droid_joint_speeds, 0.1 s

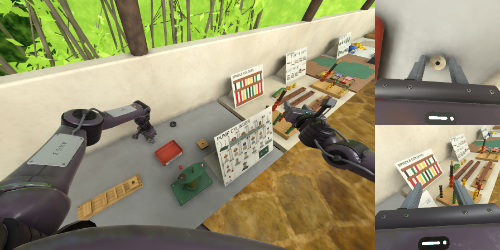R joints 76 87 -96 115 13 -41 -93, 618 -424 357, 96 -24 -17, -24 -97 0, 61. L joints 78 26 -117 43 -59 15 91, 599 309 15, 0 0 -100, 39 92 0, 45. Torso joints 821. Base. Camera 135 7 710, 67 7 -74, 10 -99 0

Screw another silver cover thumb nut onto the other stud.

[0.00, 0.00, 0.00, 0.00, 0.00, 0.00, 0.00, 0.44, 0.00, 0.00, 0.00, 0.00, 0.00, 0.00, 0.00, 0.82, 0.000, 0.000, 0.000, 0.00]
